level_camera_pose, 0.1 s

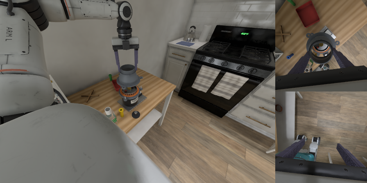R 315 209 -55, 0 100 0, 71 0 -71, 128. L -60 266 503, 0 100 1, 99 0 15, 87. Base. Head 45 42. Camera 563, 0 67 74, 100 0 0
R579552236500600500571500429128 L485566376500600501599500515087 B500500500 E500500

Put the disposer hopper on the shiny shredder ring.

L485573376500600501599500515077
